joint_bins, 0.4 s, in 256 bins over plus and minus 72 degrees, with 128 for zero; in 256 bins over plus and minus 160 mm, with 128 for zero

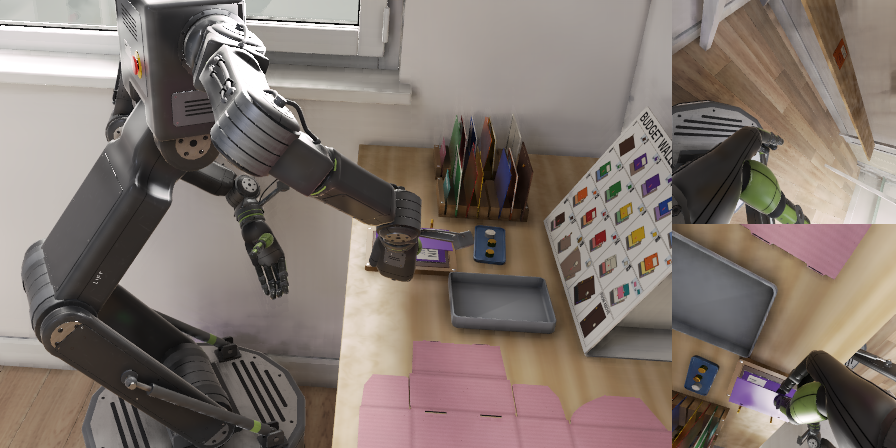R joints 69 106 -108 113 -49 36 -76, 308 -384 856, 60 76 -25, -24 -12 -96, 0, tips 16 41 124, 17 53 126, 6 46 62, -10 43 56, -22 42 51. L joints -19 8 -19 80 67 -59 32, 175 -23 607, -40 -91 -8, -52 16 84, 96, tips 15 12 123, 21 -106 124, 4 -106 125, -13 -107 122, -28 -104 102. Torso joints 412. Base. Camera -338 -1427 1616, 37 78 -51, 91 -41 3

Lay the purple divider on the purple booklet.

128 128 128 128 128 128 129 0 128 128 128 128 128 128 128 128 128 128 128 128 128 128 128 128 128 128 128 128 128 128 255 128 128 128 128 128 128 128 128 128 128 128 128 128 128 128 128 128 128 128
